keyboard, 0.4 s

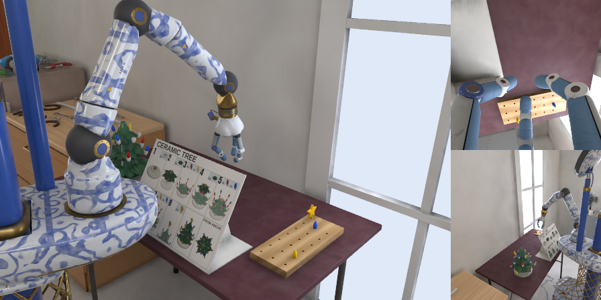R 25 524 1267, 8 98 16, 98 -11 16, 30, tips 0 -23 146, 20 11 147, -20 11 147. Base. Camera 1514, 0 37 93, 100 -1 0

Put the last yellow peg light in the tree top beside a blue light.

> d68 f32 s60 k3 j2
